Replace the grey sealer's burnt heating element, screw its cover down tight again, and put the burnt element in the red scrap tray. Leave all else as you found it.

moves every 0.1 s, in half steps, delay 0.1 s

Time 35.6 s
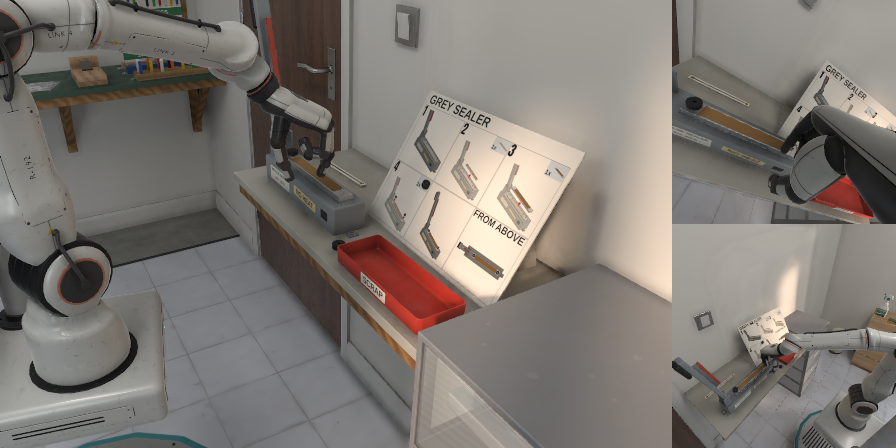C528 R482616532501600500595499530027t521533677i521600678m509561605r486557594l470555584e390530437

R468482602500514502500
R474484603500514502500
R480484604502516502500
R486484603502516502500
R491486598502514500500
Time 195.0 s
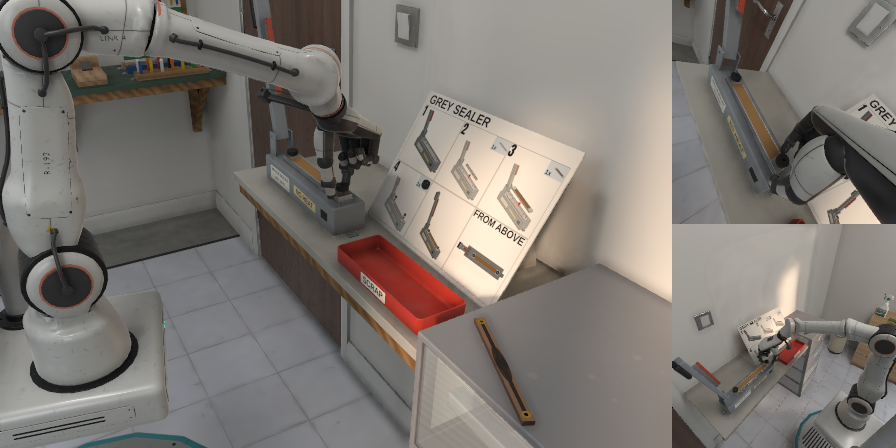C528 R499622524500600500546500589026t521534676i521601678m509561605r486557594l470555585e402531446

R515498487
R529500482i500492499
R531500480i500491499
R537498520i500489498
R538498563i500489498
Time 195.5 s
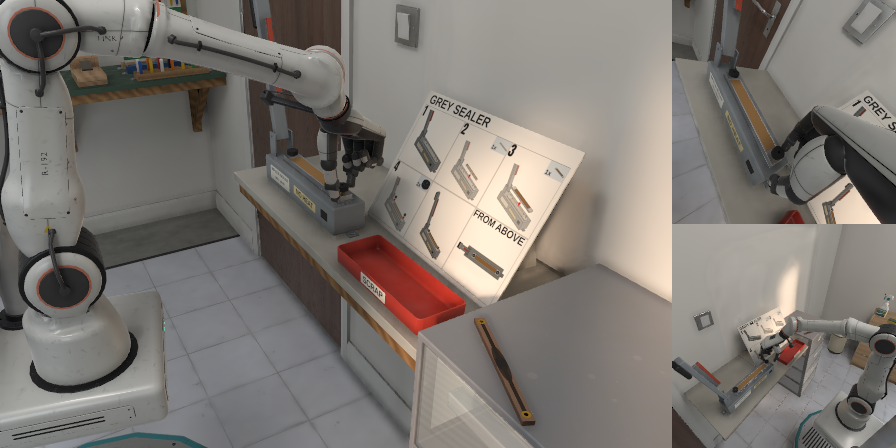C528 R503621521500600501545499589027t521533676i521602678m509561605r486557594l470555585e402531445

R513500554i500498500
R481500522i500502501
R468496516i500503501
R470498516t506505500
R478500477t507509500
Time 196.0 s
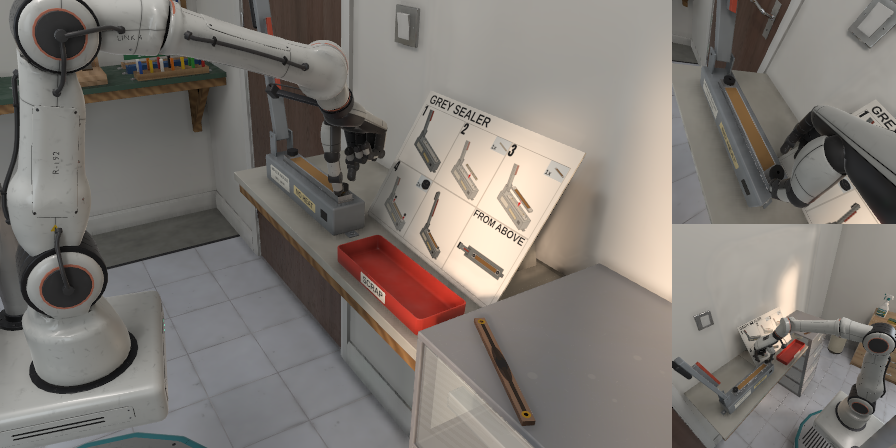C528 R503621531500600500545500589032t517527677i522599678m509561605r486557594l470555585e407532449

R488500434t505509500i500501500
R502498433t501503500
R516498456t499499500
R515500468t498498500i500494499
R505500466i500492499
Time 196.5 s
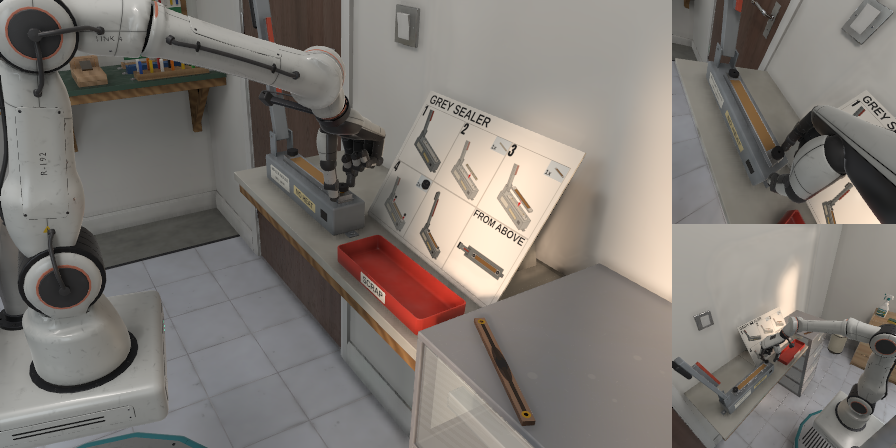C528 R502621520500600501545499589027t523535677i521605679m509562605r486557594l470555585e402531445

R488498469t499499500i500492499
R475498472i501491499
R465498484
R462498498i501494499
R466500515
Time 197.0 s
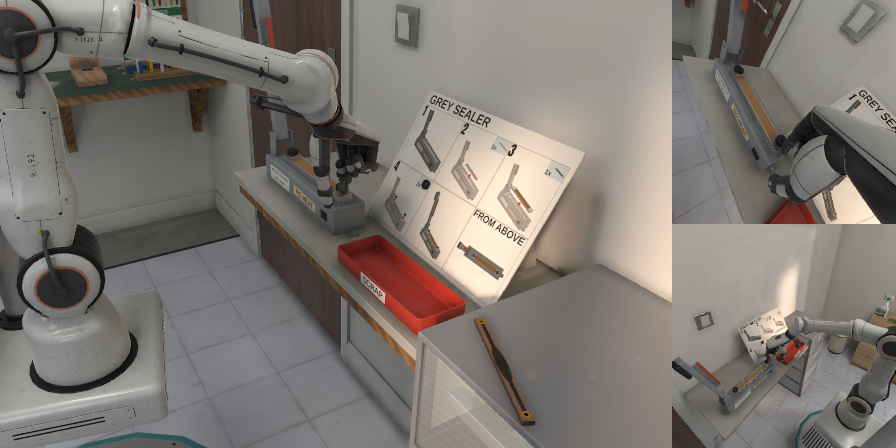C528 R498621514500600501546499589024t521534677i522596678m509561605r486557594l470555585e397530442

R474498525i500502500
R485498530i500504501
R499498533i499506501
R513498527i499507501
R523500517i498506501
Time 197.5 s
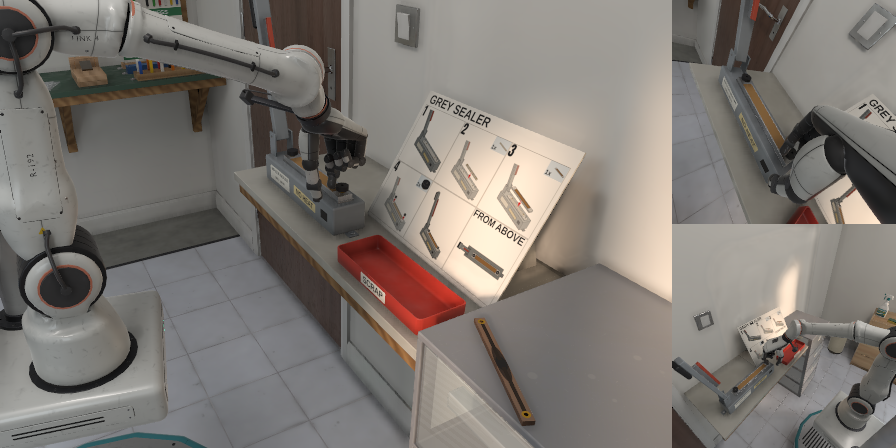C528 R493621521500600500545500589024t521533677i522596678m509561605r486557594l470555585e395530442

R531500507i498507501
R538500494
R539500480i498504500
R531500472i498499500
R517500467i499496499
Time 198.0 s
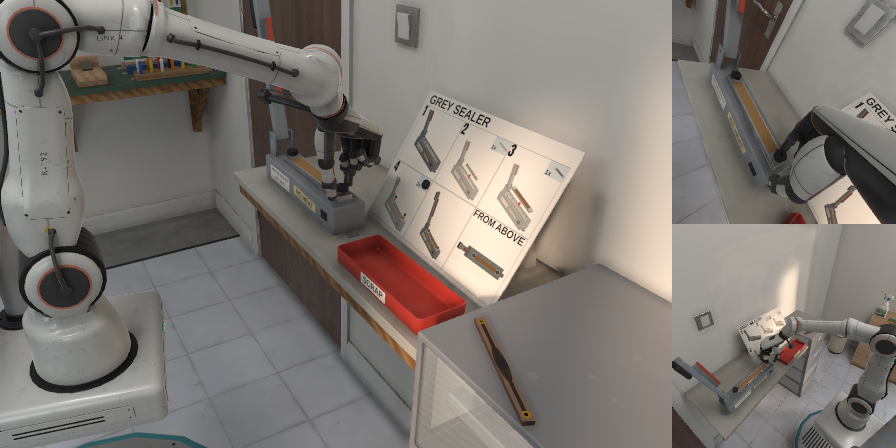C528 R501621522500600500545500589029t521533677i521606679m509562605r486557594l470555585e402531445

R503500466i500495499
R488498471i500494499
R475498474
R466498487i501495500
R464498498i501495500
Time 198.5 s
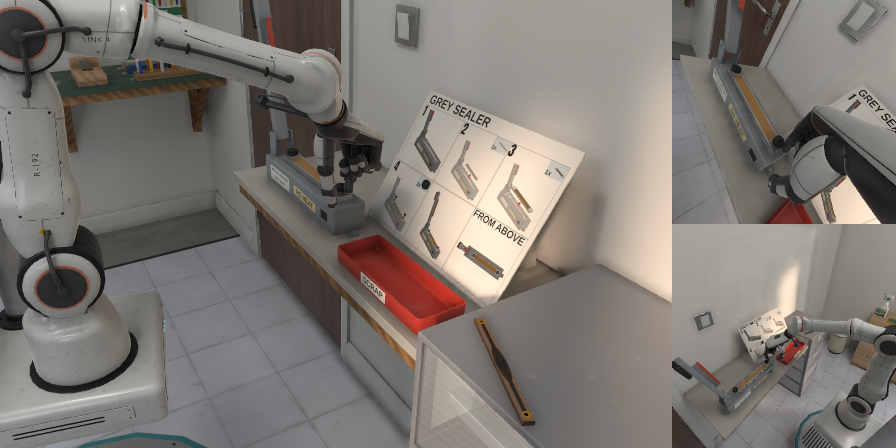C528 R500621514500600501546499589027t521533677i520602678m509561605r486557594l470555585e399530443

R462498516i501495500
R469498528
R485500532i500501500
R499498535i500504500
R512498529i500507501
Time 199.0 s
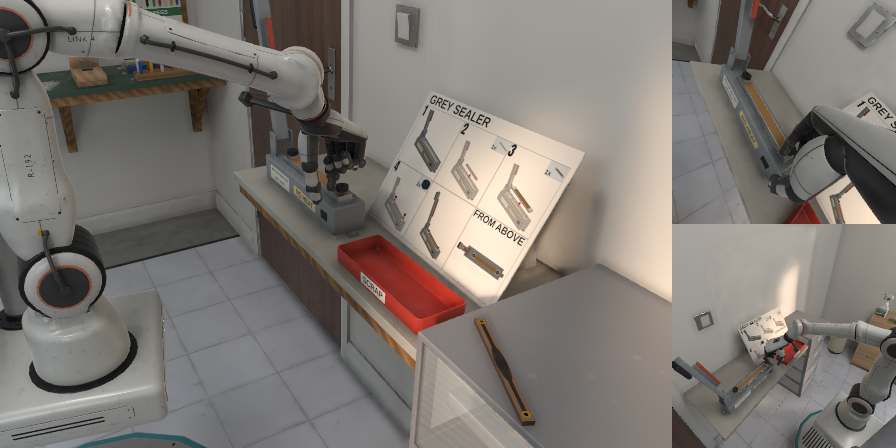C528 R493621519500600500546500589023t521533677i522593677m509561605r486557594l470555585e394530441

R523500517i499507501
R532500505i499508501
R538500494i498509501
R539500480
R531502470i498500500
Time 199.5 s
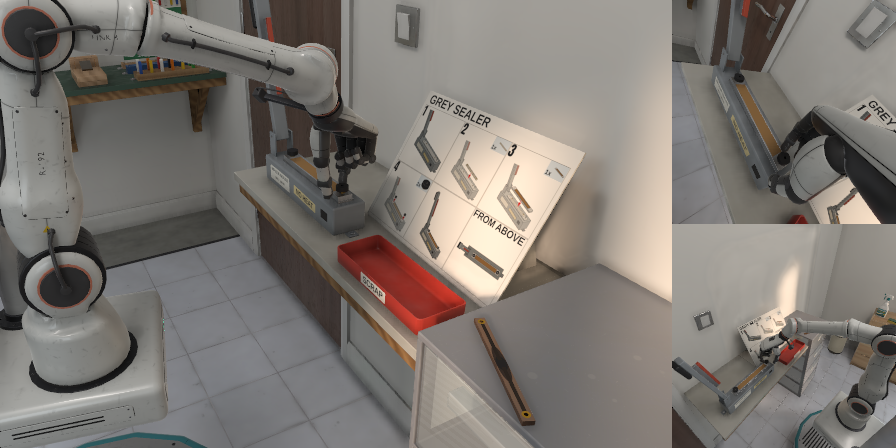C528 R499621523500600500545500589029t521533677i522605678m509562605r486557594l470555585e401531445

R517500467i499496500
R503500466i499495499
R488498471i500494499
R477498475i500494499
R466498485i501493500
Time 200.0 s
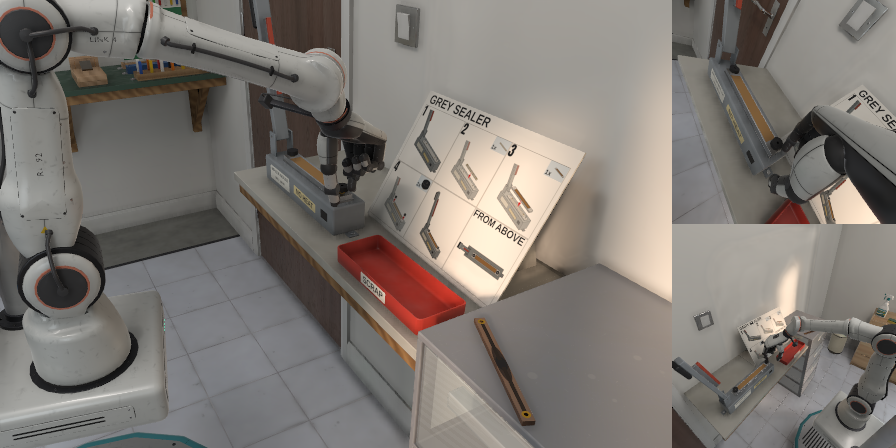C528 R501621515500600501546499589028t521533677i520604678m509561605r486557594l470555585e400531444

R462500498i501493500
R462500516
R469498528i501499500
R485498532
R499498535i500503500
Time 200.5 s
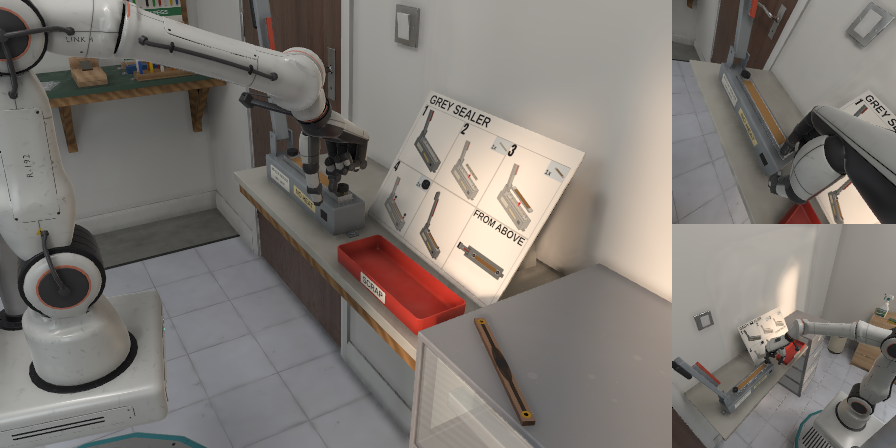C528 R493621518500600500546500589023t521533677i522594678m509561605r486557594l470555585e394530441

R512498529i499506501
R523500517
R532500505i499508501
R537500498i498509501
R536502504i497507501
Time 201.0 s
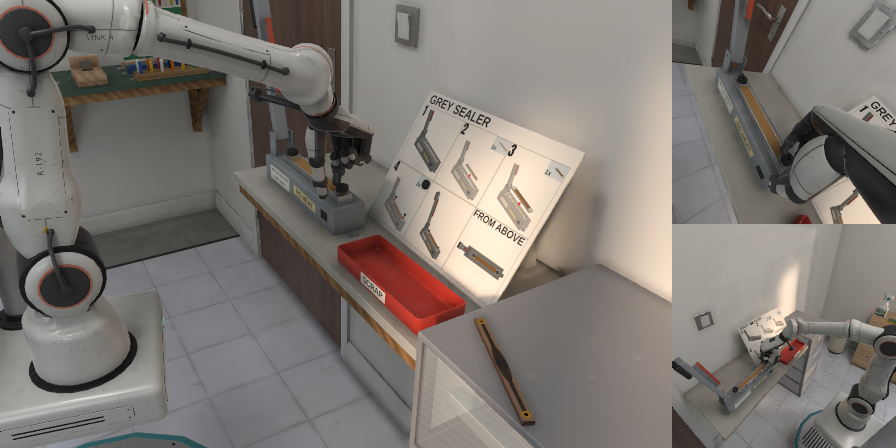C528 R497621524500600500545500589026t521533677i523599678m509562605r486557594l470555585e399531444

R528504514i498502500
R514502513i499499500
R503498505i500497500
hold
Ri501497500
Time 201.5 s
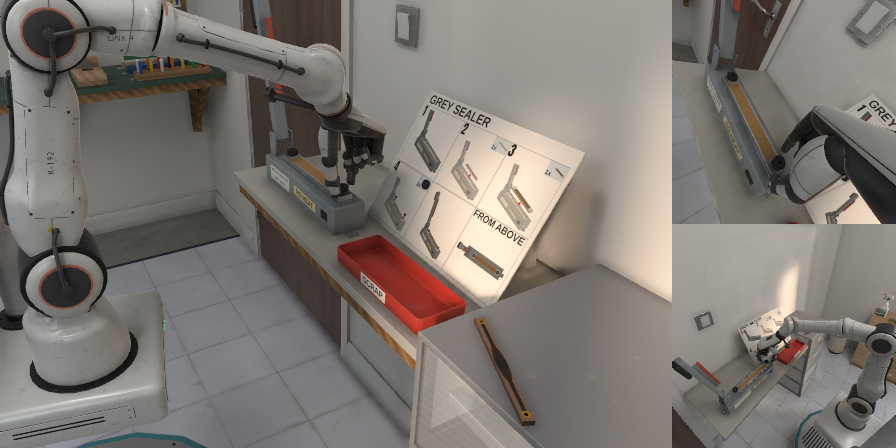C528 R502622526500600500545500589027t521533677i521602679m509561605r486557594l470555585e405531447

hold
hold
hold
R491498484
R486496470
R497496467
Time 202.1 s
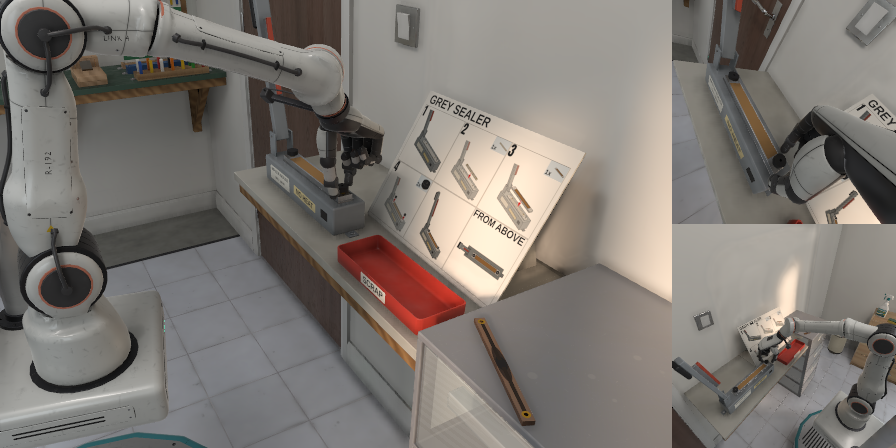C528 R501622524500600500546500589026t521533677i522600679m509561605r486557594l470555585e403531446

R515498470i500498499
R515500470i500493499
R503500468i500492498
R486498468i500492499
R475498472i501492499
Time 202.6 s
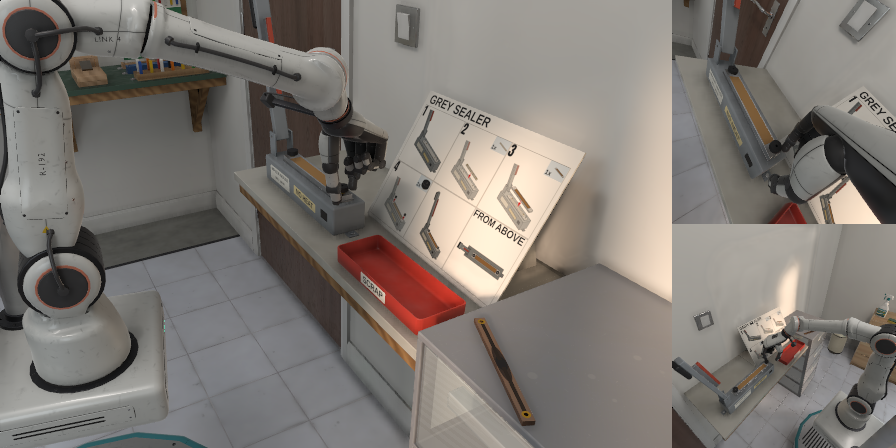C528 R502621517500600501546499589028t521533677i521603678m509561605r486557594l470555585e402531445

R466500487i501493499
R461500500i501495499
R464498515i501499500
R475498523i500502501
R487500530i499503501
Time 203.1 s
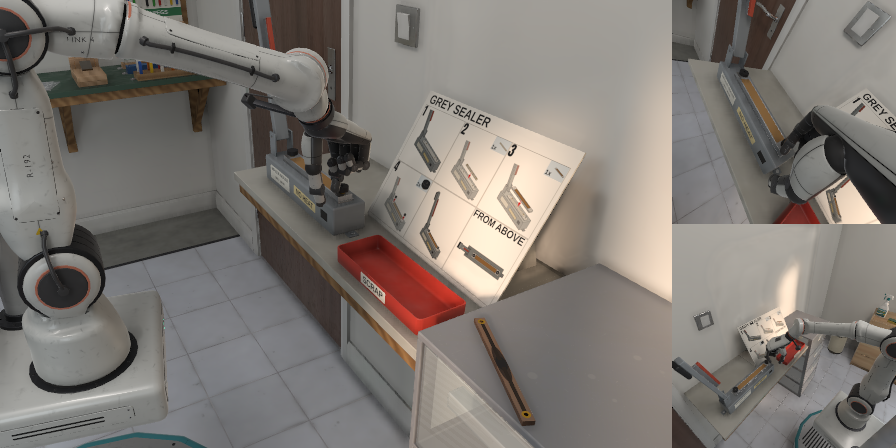C528 R494621516500600501546499589024t521533677i522596677m509561605r486557594l470555585e394530441

R499500533i499505501
R510500529i499508501
R522500519i499509501
R533500507i498510501
R537500498i498510501
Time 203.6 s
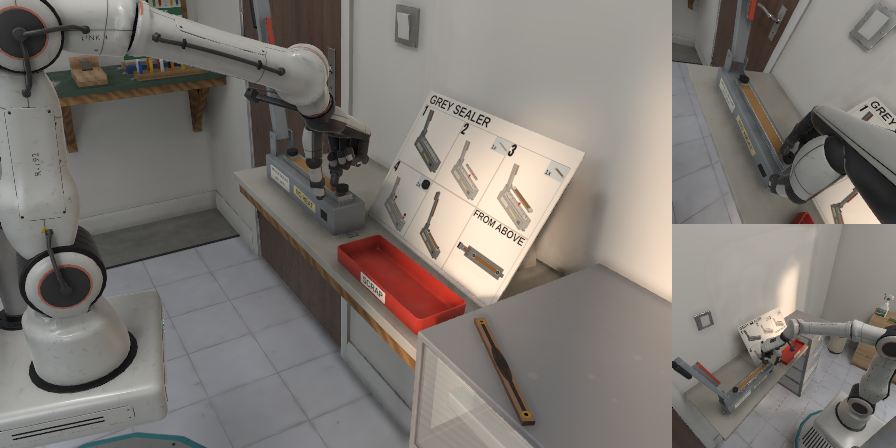C528 R495621523499600500545500589025t521533677i523597678m509562605r486557594l470555585e398530443

R534502505i497505501
R519502516
R489498504i500497500
R465496480i501495499
R482496478i501495499
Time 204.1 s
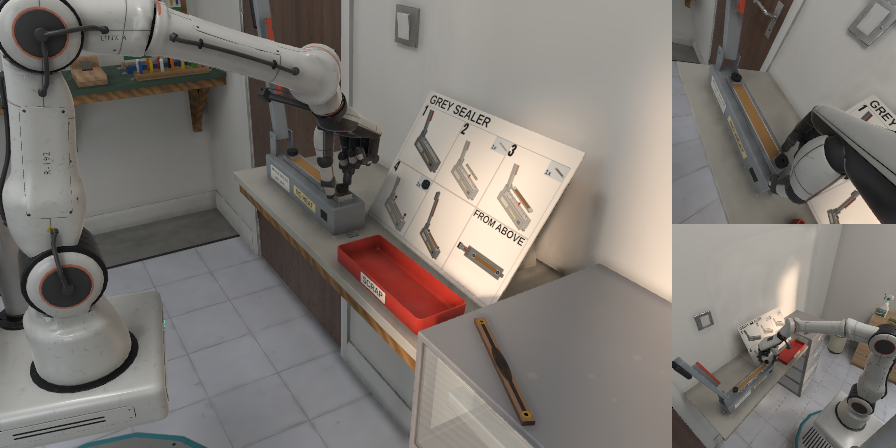C528 R499621524500600500545500589028t521533677i521604679m509561605r486557594l470555585e402531446

R517498487
R530500482i500492499
R531500480i500491499
R535500520i500490499
R538500561i501491499
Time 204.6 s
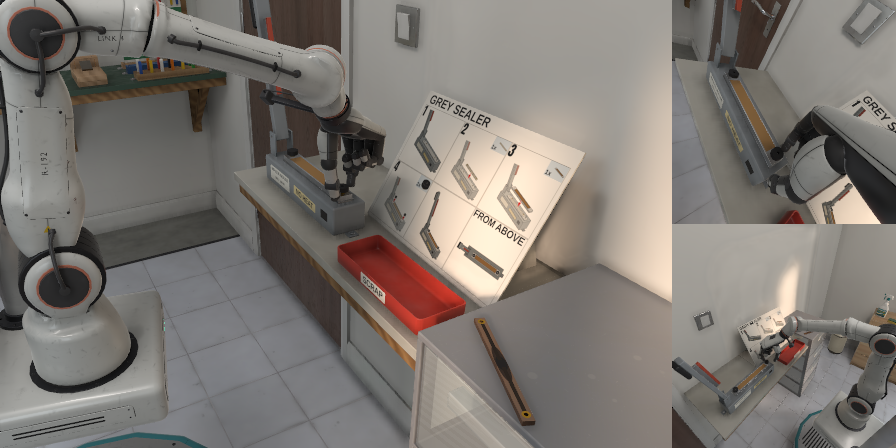C528 R503621521500600501545499589027t521533677i521601678m509561605r486557594l470555585e402531445

R513500554i500498500
R481500522i500502500
R468498516
R468498516t505505499
R462500478t507508499
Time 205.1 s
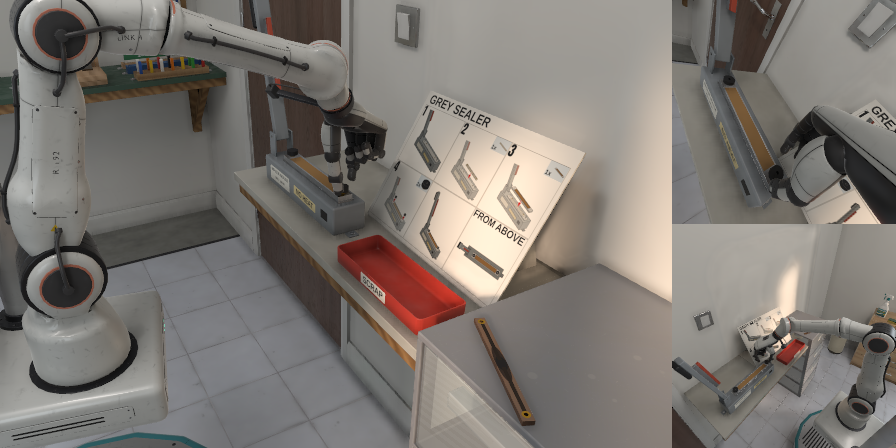C528 R503621531500600500545500589032t517526677i522599678m509562605r486557594l470555585e407532449

R459500436t506509499i500501500
R486498442t501502500
R518498473t499499500
R533500480i499496500
R531502480t499499500i499494499
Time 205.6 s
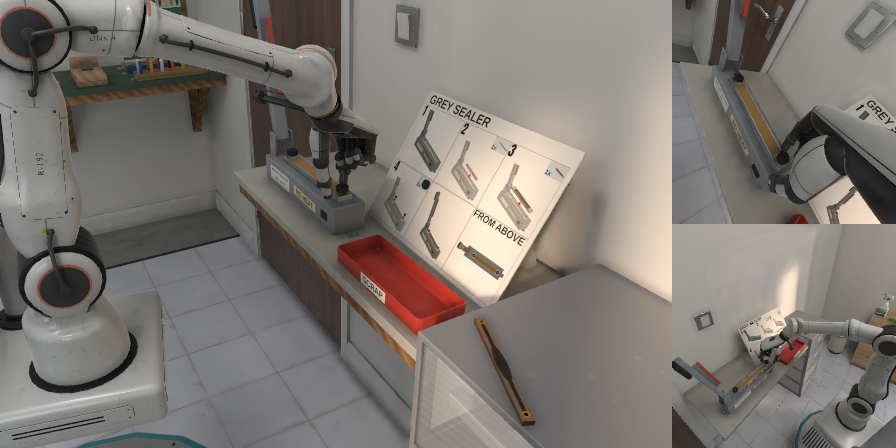C528 R499621523500600501545499589028t522534676i522605679m509562605r486557594l470555585e400531444

R537502520i499492499
R538502561i500492499
R511500554i500498500
R481498522i500501500
R468496516
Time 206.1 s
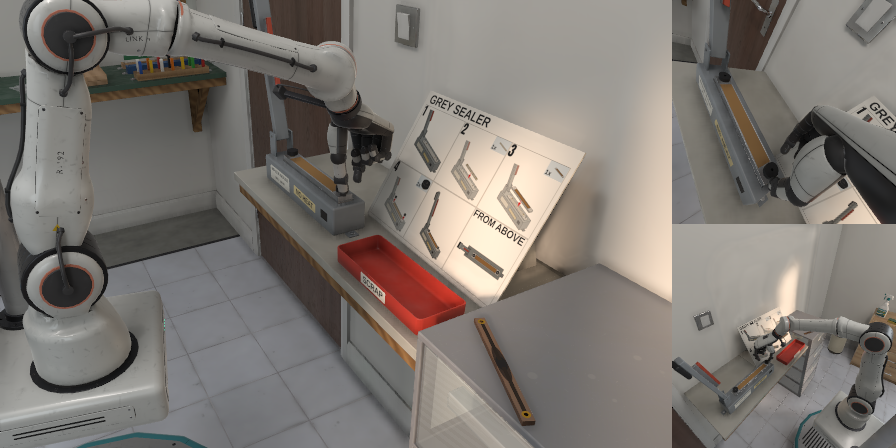C528 R506621530499600499545501589030t518529677i521598678m509561605r486557594l470555585e409532450

R468498516t505505500
R462500478t506508500
R461498434t504509499
R488496442t500502500
R518498473t499499500
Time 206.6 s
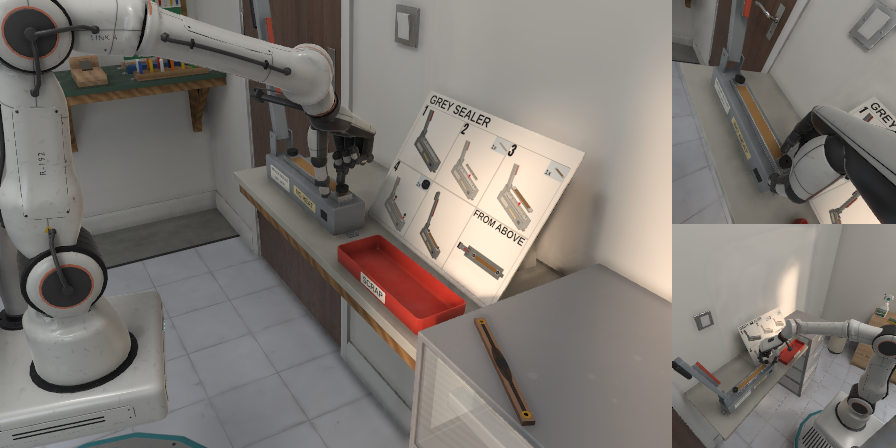C528 R497621524501600501546499589025t523535676i522602678m509562605r486557594l470555585e400531445

R531502480
R531502480t499498500i499495499
R537502520t499499500i499492499
R538502561i500493499
R513500554i500498500
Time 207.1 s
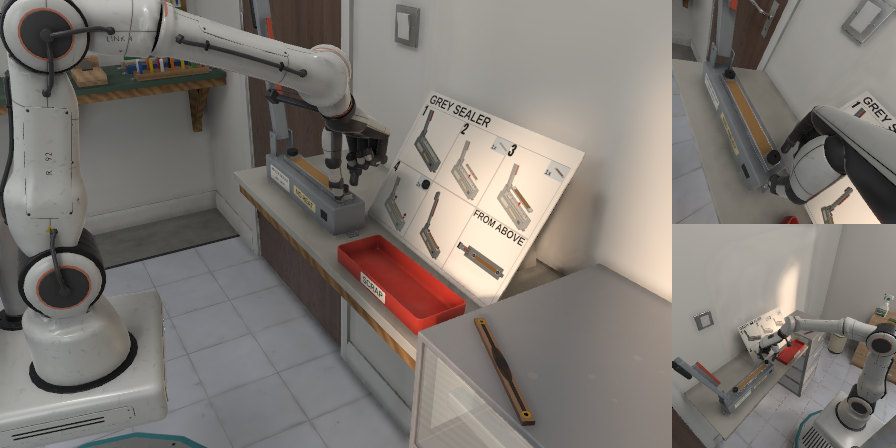C528 R505621525500600501545500589026t521533677i521599678m509561605r486557594l470555585e405531447

R481498522i500501500
R468496516
R468498516t505505500
R460500477t508508500
R458500436t508510499
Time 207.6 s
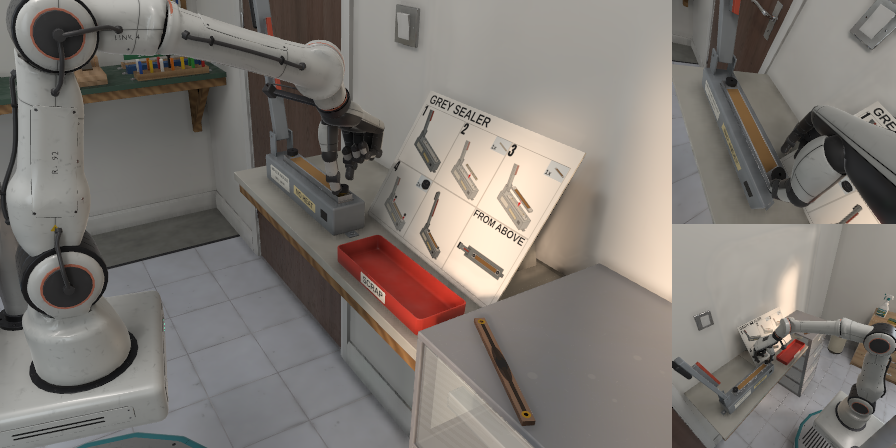C528 R501621531500600500545500589030t519530677i521600678m509561605r486557594l470555585e406532449

R486496442t502503499
R518498473t499499500
R531502480i500496500
R528502475t498498501i499496500
R513502505t499499500i499493499
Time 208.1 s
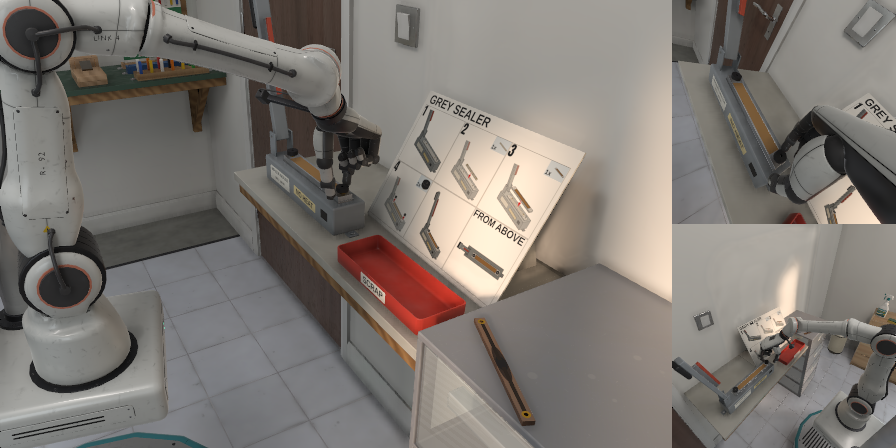C528 R501621522500600501545499589028t522534677i522605679m509562605r486557594l470555585e401531445

R503502535i500492499
R497500532i500494500
R497498512i500499500
Ri500502500
hold
